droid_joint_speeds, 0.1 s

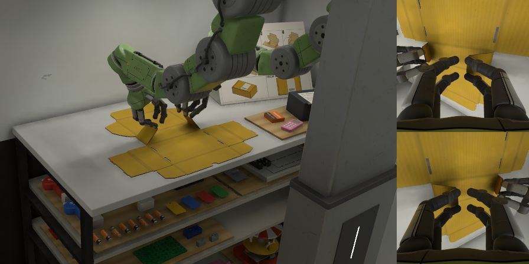R joints -3 19 15 56 62 -109 -53, 566 -60 68, -1 45 -89, -1 89 45, 11, tips 19 -11 144, 18 16 146, -18 16 146, -18 -12 145. L joints -1 15 24 50 61 -107 -54, 564 71 67, 0 -46 -89, -1 89 -46, 9, tips 19 10 144, 18 -15 146, -18 -15 146, -18 11 145. Torso joints 816. Base. Camera -706 965 826, 68 -58 -45, -62 -78 8

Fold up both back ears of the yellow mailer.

[-0.09, 0.07, -0.16, -0.11, -0.14, 0.31, -0.16, 0.86, 0.000, 0.000, 0.000, 0.000, 0.014, 0.006, 0.000, 0.015, 0.006, 0.000, -0.010, 0.005, -0.09, 0.08, -0.18, -0.10, -0.14, 0.31, -0.16, 0.87, 0.000, 0.000, 0.000, 0.000, -0.013, -0.001, 0.000, -0.013, -0.001, 0.000, 0.015, 0.002, 0.001, 0.000, 0.000, 0.00]
